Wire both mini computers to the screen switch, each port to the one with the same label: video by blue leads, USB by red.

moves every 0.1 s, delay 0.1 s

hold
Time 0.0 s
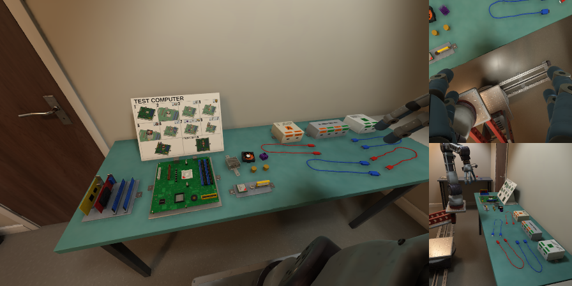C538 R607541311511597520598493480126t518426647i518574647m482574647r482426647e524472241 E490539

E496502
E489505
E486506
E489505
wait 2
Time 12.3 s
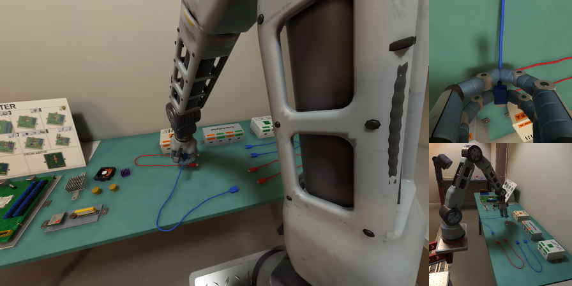C539 R465611357485597519401484505000t519494643i518504642m482514645r482485646e513479295 E487540

R464510515488480488500
R467515519490490491500
R474515520494497494500
R485512517497499497500
R495506511
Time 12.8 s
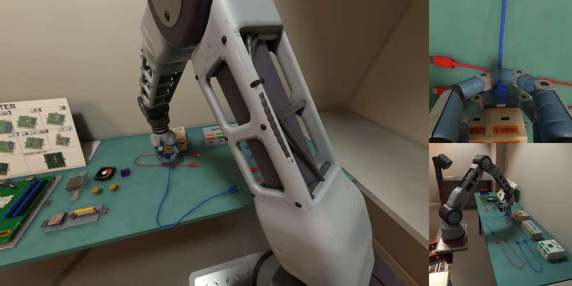C539 R449617364500600501403500477000t519494643i518504642m482514645r482485646e496494310 E487540

R499503506
hold
hold
hold
R499499504501502501500
R497499508502503501500
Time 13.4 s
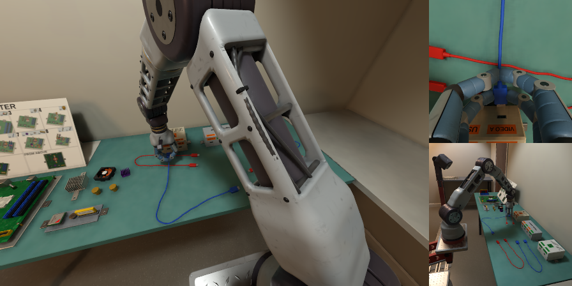C539 R446620368501600499403501477000t519494643i518504642m482514645r482485646e494497313 E487540

R497499510
R497500509
R498500508
R498500506
R499500506
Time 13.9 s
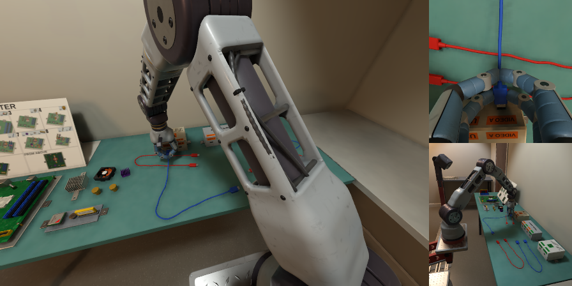C539 R445619372500600501402500480000t519495643i518504642m482514645r482485646e494499315 E487540

R499500507
R499500505
hold
hold
R498499506
R498499509
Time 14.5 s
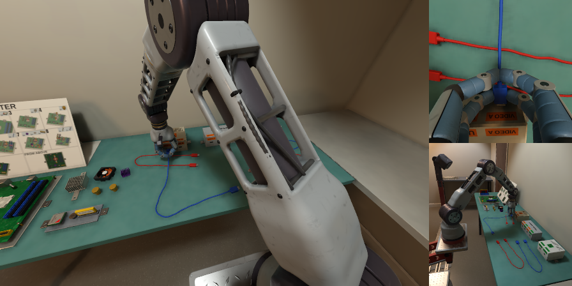C539 R444620374501600500402501479000t519495643i518504642m482514645r482485646e493500316 E487540

R498499510
R497499510
hold
hold
R500499502
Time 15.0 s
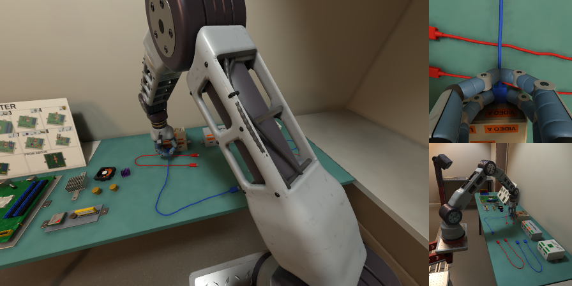C539 R444620376501600500402501479000t519495643i518504642m482514645r482484646e493501317 E487540

R501499498
R501499498
R501499498
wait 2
R500499500t500523484i500468476m500455469r500546468
R500499502t500508495i500485492m500473486r500528486
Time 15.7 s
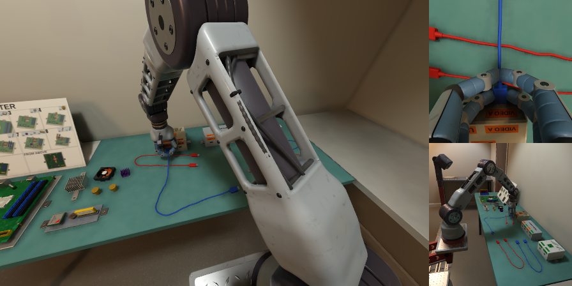C539 R444620375500600501402500479000t519495643i518504642m482514646r482485646e493500316 E487540

Rt500489502i500510502m500499498r500502498
R500499501t500482504i500520505m500509501r500492501
Rt500483503i500521505m500510500r500491500
R500499499t500490502i500514503m500509501r500491500
Rm500504500r500496500
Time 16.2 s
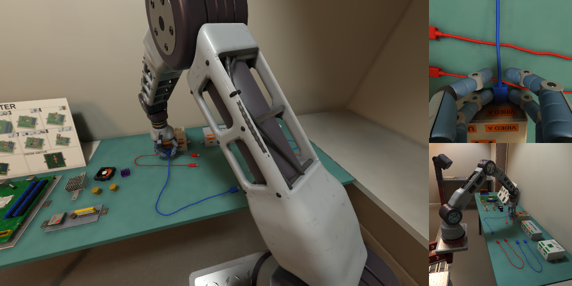C539 R444619376500600501402500479023t519479646i518518646m482521646r482479646e493500316 E487540

R500498498m500500501r500499500
R503492497m500499500r500501500
R510485494t500501500
R526480490501500501500r500501500
R541480487503501503500i500499500m500499500
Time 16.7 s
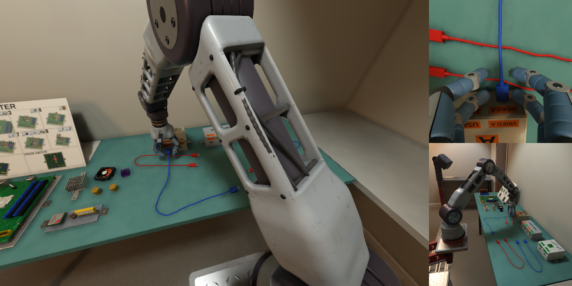C539 R446616374500600501402500479031t519476647i518524646m482524647r482476646e495498314 E487540

R551483486508506506500t500502499i500497499m500496499r500503499
R554489486512511509500t500506498i500492498m500491498r500508498
R553493486513516511500t500500501i500500501m500500501r500501500
R552496487512520511500t500498501i500502501m500503501
R551498488508523509500
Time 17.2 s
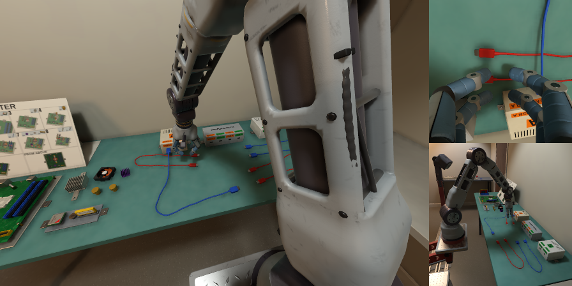C539 R471608368489598518401490493022t519480645i518519645m482518645r482481645e515481300 E487540

R551499489503525507500m500502500r500498501
R550500491499526505500
R550500492497526504500
R550501492496527503500
R550501492496527503500
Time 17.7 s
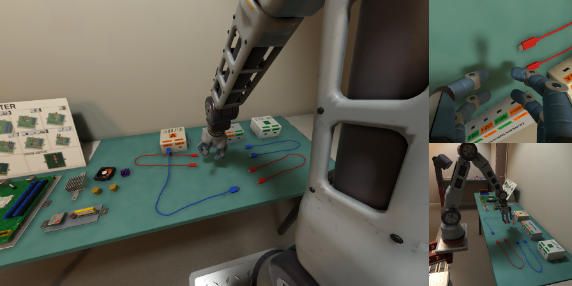C539 R496607363487595529408477532029t519477647i518523646m482523647r482477647e529474290 E487540

R551502492497527503500
R552503492497526502500
R553504493497525500500
R554505494497523499500
R552507494497519500500
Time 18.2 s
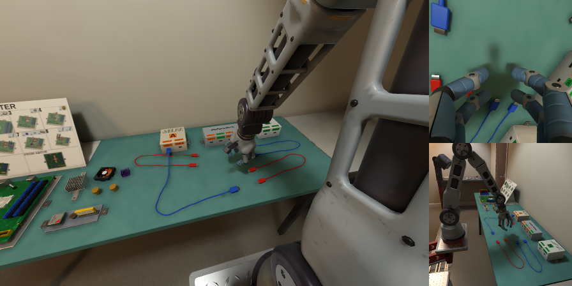C539 R526609359496596527439476576030t519477647i518523646m482523647r482477647e538472286 E487540

R547508495498513500500
R534509498499507500500
R521508500
R510505500
R503502500
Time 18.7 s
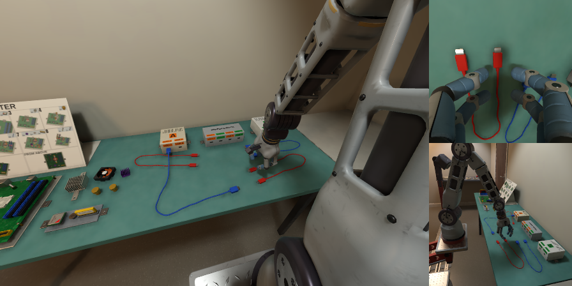C539 R547613357501597525457478587030t519477647i518523646m482523647r482477647e544473289 E487540

hold
hold
R498505502498500500500
R497511505494501500500
R497516507488501500500
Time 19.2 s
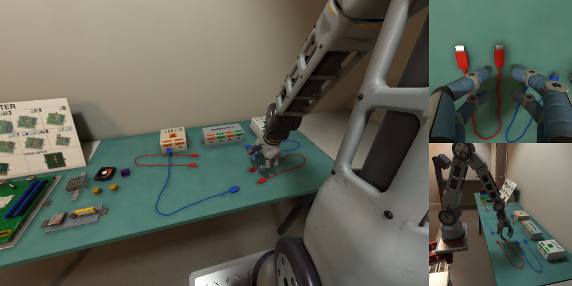C539 R548613357501597524456478587030t519477647i518523646m482523647r482477647e544474291 E487540

R497518507484501501500
R497520505486501501500
R498519503490501500500t500502500i500499500m500498500r500502500
R499515502495500500500t500505500i500495500m500495500r500505500
R500510501t500509500i500492500m500492500r500509500
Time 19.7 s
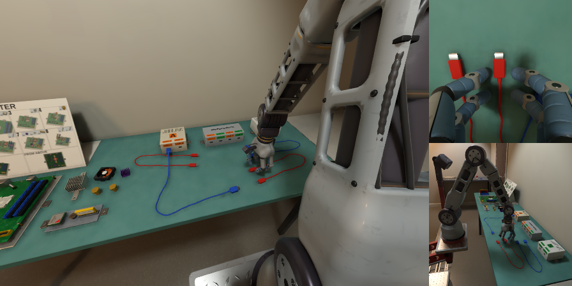C539 R546624360501600501458499591029t519477647i518523646m482523647r482477647e544481308 E487540

Rt500511500i500489500m500490500r500511500
Rt500508498i500490497m500489497r500511497
R500500499t500522489i500470484m500470484r500530484
R500496500501500500500t500532479i500456469m500458469r500541469
R500488499506500500500t500535478i500454467m500463471r500537471
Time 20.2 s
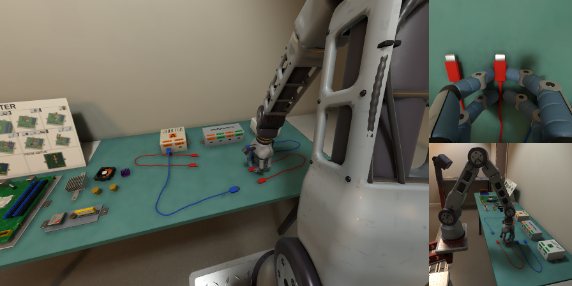C539 R546625360500600500458500591013t519486647i518515646m482511645r482490645e544482310 E487540

R500482499510500499500t500534478i500454466m500463471r500537471
R500481499510500499500i500454465r500537470
R500485499507500500500t500534478m500462470
R500492499504500500500
R500497500
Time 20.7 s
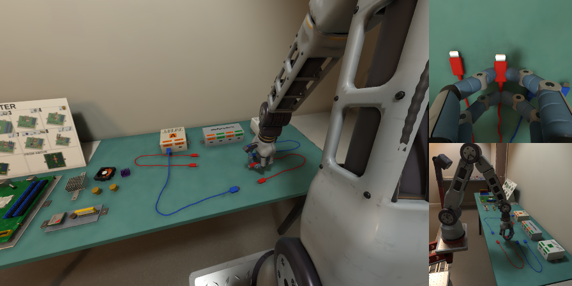C539 R546617360501599513458489590009t519488645i518514645m482505642r482495642e544476298 E487540

hold
Rt500533479i500454467m500463471r500537471
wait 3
Ri500455468m500464472r500536472
hold
hold
R501500501500501500500
R505497506501503501500t500533478i500454466m500463470r500537470
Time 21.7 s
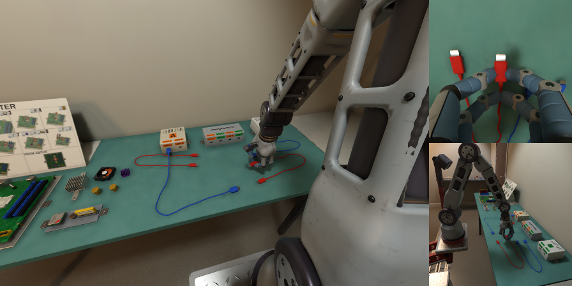C539 R546617360501599514458488590009t519488645i518514645m482505643r482495643e544476297 E487540

R509493512502508501500
R515491517505517502500
R518491520508525503500
R520493520508530505500
R518495520508531506500
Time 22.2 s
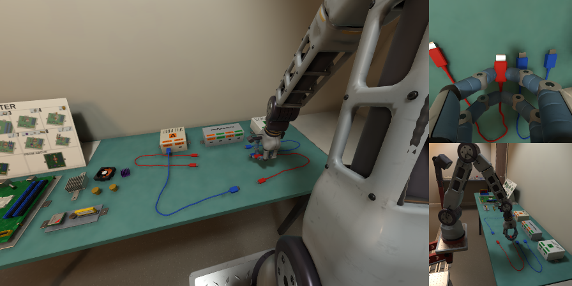C539 R552613367502598521480480596009t519488645i518514645m482505643r482495643e546476297 E487540

R518497520506532506500
R517498518505532507500
R517499518504532507500
R516499518504532508500
R516500519504532508500
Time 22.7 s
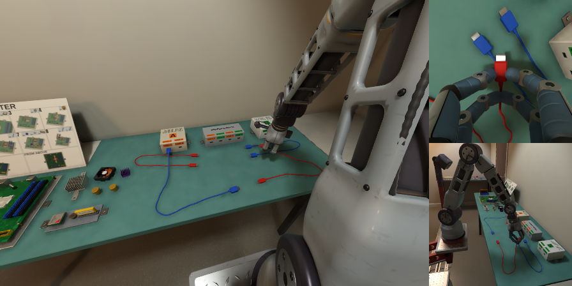C539 R562612378505596529545472585009t519488645i518514645m482505643r482495643e549477300 E487540

R516501519504532508500
R516503521500532509500
R516504522495531509500
R515506524488529508500
R514507525484525508500
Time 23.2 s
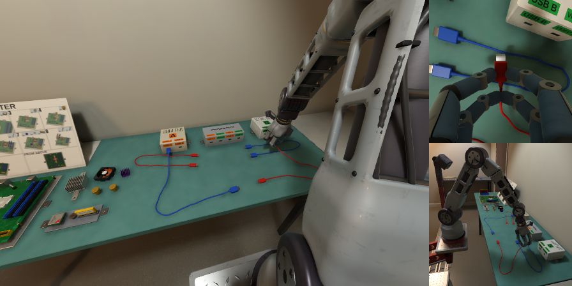C539 R571613389506597524587484546009t519488645i518514645m482505643r482495643e553482309 E487540

R511511527483518506500
R507513527485510504500
R502512523490504502500
R499507516
R498503508
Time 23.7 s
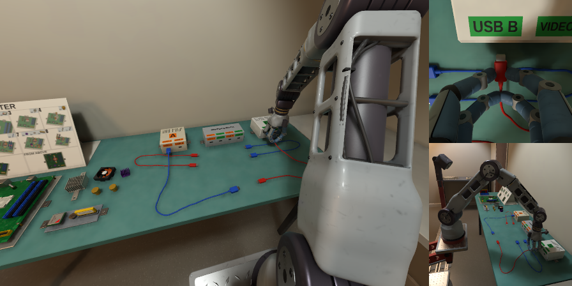C540 R574619401500600499597500526009t519488645i518514645m482505643r482495643e558497328 E487540

R499501502501500500500
R500500500
hold
hold
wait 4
R498500501499500500500
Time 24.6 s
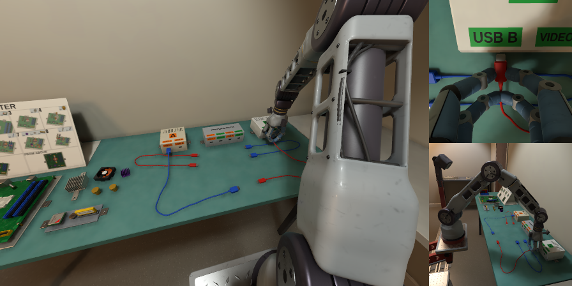C539 R574619403500600499597500526009t519488645i518514645m482505643r482495643e558498330 E487540

R496500502
hold
R498500502
R499500504
R499500505
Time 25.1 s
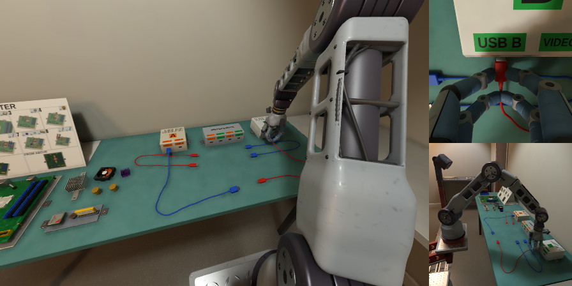C539 R573619404500600498597500526009t519488645i518514645m482505643r482495643e557499331 E487540

R498500506
R498500507
R499500506500501500500
hold
hold
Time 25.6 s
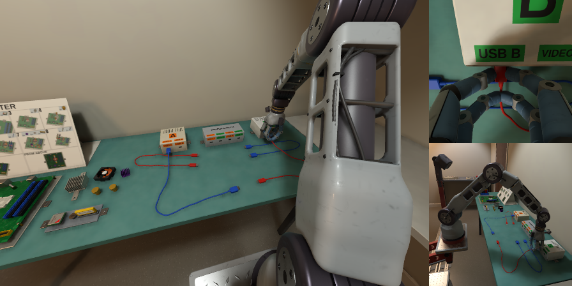C539 R572620406500600497597501525009t518488645i518514645m482505643r482495643e557500333 E487540

R499500506
R498500508
R498500510
R498500511
hold
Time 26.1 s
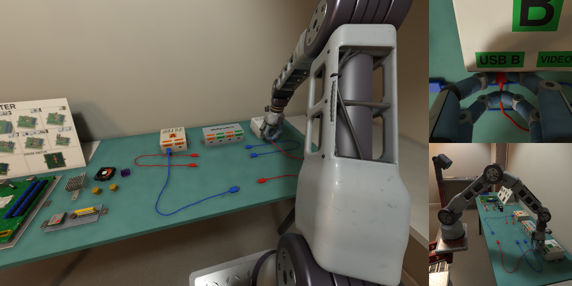C539 R572620407500600497597501525009t518488645i518514645m482505643r482495643e557501333 E487540

hold
R500499502
R501499498
R501500498
hold
hold
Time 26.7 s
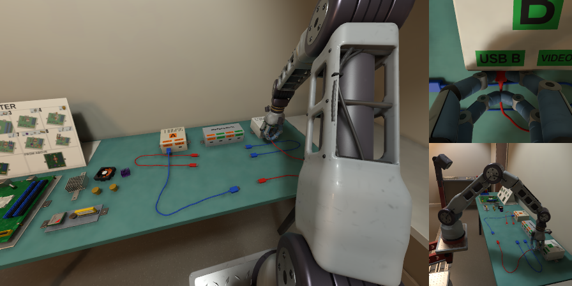C539 R572620407500600498597500525009t519488645i518514645m482505643r482495643e557500333 E487540

R500500501t500531481i500457470m500466474r500534474
R500500502t500516492i500474487m500483490r500517490
Rt500498500i500498499m500507501r500493502
Rt500491502i500508502m500516504r500484504
Rt500490501i500509501m500519504r500481504
R500500500t500491501i500509501m500513503r500487503
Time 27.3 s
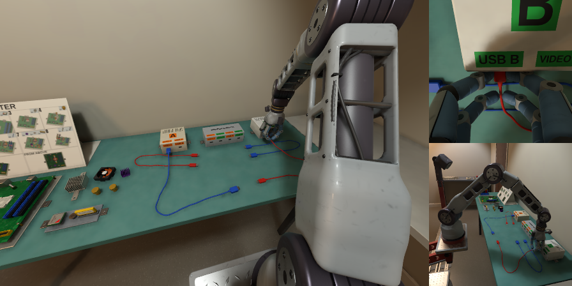C539 R572620407500600498597500525015t519484646i518515645m482510644r482490644e557501333 E487540

R500499499t500497501i500504501m500505501r500495501
R500498498t500501500i500501500
R500492497i500499500
R499484495502498500500
R496480491510493498500
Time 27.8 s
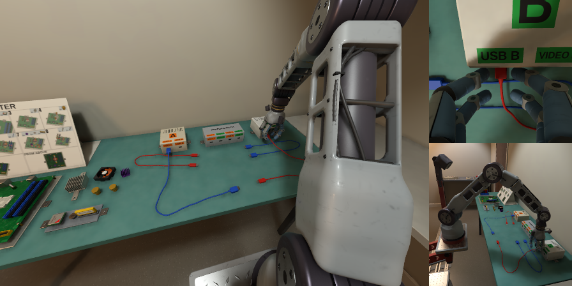C539 R572618406500600498597500525028t519478647i518523647m482522647r482478647e557500332 E487540

R492481487517486496500t500498500i500501500m500501500r500498500
R489484486520479494500t500497500i500503500m500503500r500497500
R488489487518475492500
R487493489512471491500
R486495490506469491500
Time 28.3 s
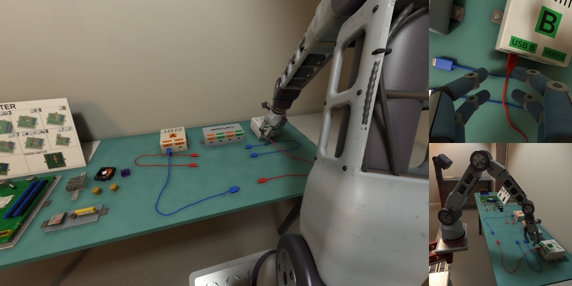C539 R567609401505596528582480553033t519476647i518525647m482524647r482476647e552485315 E487540

R486497490502468491500
R486498490500468490500
R485501492498468490500
R484501493497468490500
R483503493497467491500
